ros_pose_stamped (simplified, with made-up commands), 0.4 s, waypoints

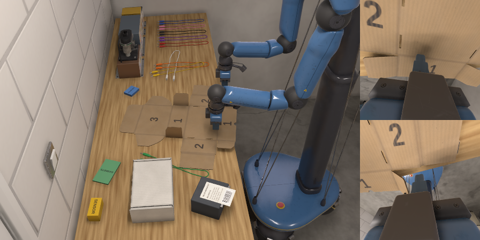R 376 -132 908, 0 8 -100, -15 -99 -8, 0. L 457 122 897, -3 -16 -99, -15 -97 16, 0. Base. Camera 650 1352 2056, -2 -75 -67, -100 7 -5
right_pose: {position: {x: 0.3765, y: -0.1317, z: 0.9081}, orientation: {x: -0.996, y: 0.077, z: 0.001, w: 0.038}}
right_gripper: {position: 0.0000}
left_pose: {position: {x: 0.4568, y: 0.1220, z: 0.8970}, orientation: {x: 0.994, y: -0.078, z: -0.007, w: 0.082}}
left_gripper: {position: 0.0000}
base: {forward: 0.0000, left: 0.0000, turn_left: 0.000}

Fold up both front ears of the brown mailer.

right_pose: {position: {x: 0.3770, y: -0.1036, z: 0.9109}, orientation: {x: -0.994, y: 0.108, z: -0.001, w: 0.003}}
left_pose: {position: {x: 0.4755, y: 0.1178, z: 0.8696}, orientation: {x: 0.992, y: -0.107, z: -0.006, w: 0.069}}
left_gripper: {position: 0.0004}
